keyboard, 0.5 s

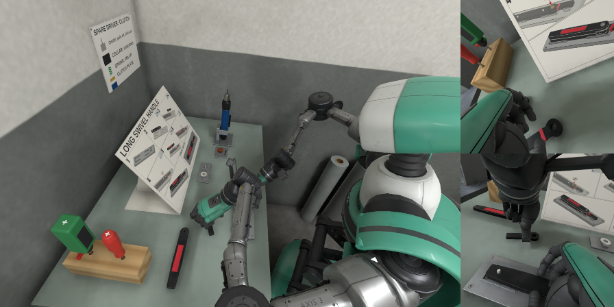R 106 643 426, -8 87 -49, -99 -4 10, 13, tips 17 27 107, 18 66 108, 6 45 62, -10 43 56, -22 41 51. L -18 642 376, 0 100 0, 96 0 28, 15, tips 17 -26 106, 17 -69 107, 6 -43 74, -10 -40 66, -21 -39 59. Base. Camera 661, 6 67 74, 100 -9 0

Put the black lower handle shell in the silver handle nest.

R> f4 x13 thumb 1 2 -1 index -1 -2 0
